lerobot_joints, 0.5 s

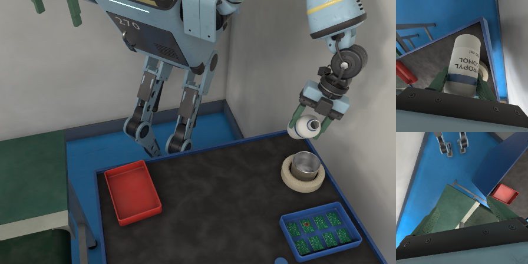R joints 158 6 -91 74 -51 103 -108, 432 14 1227, 0 0 -100, 0 100 0, 110. L joints 24 145 -68 105 16 49 109, 255 627 982, 30 -21 -93, -16 95 -26, 59. Torso joints 397. Camera 979 713 1699, -59 -33 -74, -49 87 0
{"right_j1.pos": 158.3, "right_j2.pos": 6.4, "right_j3.pos": -91.2, "right_j4.pos": 74.2, "right_j5.pos": -51.2, "right_j6.pos": 103.4, "right_j7.pos": -107.9, "right_grip.pos": 100, "left_j1.pos": 23.7, "left_j2.pos": 145.2, "left_j3.pos": -68.2, "left_j4.pos": 104.6, "left_j5.pos": 15.6, "left_j6.pos": 48.7, "left_j7.pos": 108.8, "left_grip.pos": 54, "t1.pos": 397.0}

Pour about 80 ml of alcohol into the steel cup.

{"right_j1.pos": 158.4, "right_j2.pos": 6.4, "right_j3.pos": -91.2, "right_j4.pos": 74.1, "right_j5.pos": -51.2, "right_j6.pos": 103.5, "right_j7.pos": -108.0, "right_grip.pos": 100, "left_j1.pos": 22.0, "left_j2.pos": 145.1, "left_j3.pos": -66.9, "left_j4.pos": 103.2, "left_j5.pos": 12.7, "left_j6.pos": 51.2, "left_j7.pos": 113.2, "left_grip.pos": 42, "t1.pos": 396.1}
